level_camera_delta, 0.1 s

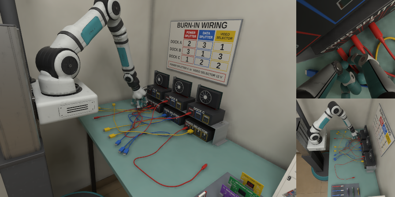R -1 482 1120, 39 88 27, -71 48 -51, 39, tips 0 28 100, 9 8 144, 16 22 108, -16 22 108, -8 8 144. Base. Camera 1305, 2 36 93, 100 -6 0

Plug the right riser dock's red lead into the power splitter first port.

R506498505501500499499t500500500i480493490m500500500r499500500l519494490 B500500500
